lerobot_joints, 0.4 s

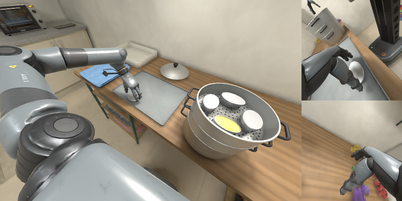R joints 81 138 -63 116 -77 71 -152, 400 -442 309, 1 0 -100, 90 -43 1, 96, tips 17 -13 122, 29 106 123, 6 107 125, -18 107 121. L joints 54 97 -64 102 138 -73 -92, 453 365 40, -1 -2 -100, 17 99 -2, 91, tips 17 7 124, 28 -100 125, 6 -101 125, -13 -40 67. Torso joints 571. Base. Camera 118 38 503, 57 32 -76, 49 -87 0
{"right_j1.pos": 80.5, "right_j2.pos": 138.3, "right_j3.pos": -63.2, "right_j4.pos": 116.1, "right_j5.pos": -76.6, "right_j6.pos": 71.2, "right_j7.pos": -151.8, "right_grip.pos": 100, "right_thumb_x.pos": 16.9, "right_thumb_y.pos": -12.7, "right_thumb_z.pos": 121.9, "right_index_x.pos": 29.1, "right_index_y.pos": 106.0, "right_index_z.pos": 123.5, "right_middle_x.pos": 5.6, "right_middle_y.pos": 107.0, "right_middle_z.pos": 124.6, "right_ring_x.pos": -18.0, "right_ring_y.pos": 106.8, "right_ring_z.pos": 121.1, "left_j1.pos": 53.6, "left_j2.pos": 96.6, "left_j3.pos": -64.0, "left_j4.pos": 102.1, "left_j5.pos": 137.9, "left_j6.pos": -73.3, "left_j7.pos": -92.0, "left_grip.pos": 95, "left_thumb_x.pos": 17.0, "left_thumb_y.pos": 7.1, "left_thumb_z.pos": 123.6, "left_index_x.pos": 28.5, "left_index_y.pos": -100.4, "left_index_z.pos": 124.8, "left_middle_x.pos": 5.6, "left_middle_y.pos": -100.6, "left_middle_z.pos": 124.9, "left_ring_x.pos": -13.1, "left_ring_y.pos": -40.3, "left_ring_z.pos": 66.9, "t1.pos": 571.1, "forward.pos": 0.0, "left.pos": 0.0, "turn_left.pos": 0.0}

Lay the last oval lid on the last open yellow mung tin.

{"right_j1.pos": 80.5, "right_j2.pos": 138.2, "right_j3.pos": -63.2, "right_j4.pos": 116.0, "right_j5.pos": -76.6, "right_j6.pos": 71.2, "right_j7.pos": -151.7, "right_grip.pos": 100, "right_thumb_x.pos": 16.8, "right_thumb_y.pos": -12.7, "right_thumb_z.pos": 121.9, "right_index_x.pos": 29.1, "right_index_y.pos": 105.9, "right_index_z.pos": 123.5, "right_middle_x.pos": 5.6, "right_middle_y.pos": 107.0, "right_middle_z.pos": 124.6, "right_ring_x.pos": -18.0, "right_ring_y.pos": 106.8, "right_ring_z.pos": 121.1, "left_j1.pos": 51.8, "left_j2.pos": 94.6, "left_j3.pos": -64.7, "left_j4.pos": 100.8, "left_j5.pos": 136.7, "left_j6.pos": -71.7, "left_j7.pos": -93.3, "left_grip.pos": 95, "left_thumb_x.pos": 17.2, "left_thumb_y.pos": 6.5, "left_thumb_z.pos": 123.5, "left_index_x.pos": 28.3, "left_index_y.pos": -100.4, "left_index_z.pos": 125.0, "left_middle_x.pos": 5.6, "left_middle_y.pos": -100.0, "left_middle_z.pos": 124.8, "left_ring_x.pos": -13.1, "left_ring_y.pos": -40.3, "left_ring_z.pos": 67.2, "t1.pos": 571.2, "forward.pos": 0.0, "left.pos": 0.0, "turn_left.pos": 0.0}
